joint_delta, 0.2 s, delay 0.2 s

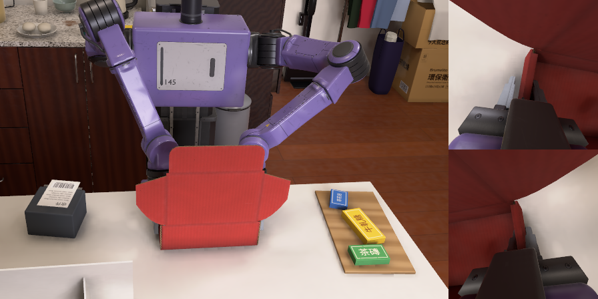R joints 128 -1 25 111 -94 -28 114, 499 -93 26, 39 1 -92, 4 -100 0, 13. L joints 109 35 46 116 -100 -60 108, 490 146 21, 37 1 -93, 3 -100 0, 34. Torso joints 713. Base. Camera 1526 -122 873, -85 14 -51, 13 99 7

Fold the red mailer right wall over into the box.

R470490492479464504526496 L575531519538584460466500 B500500500
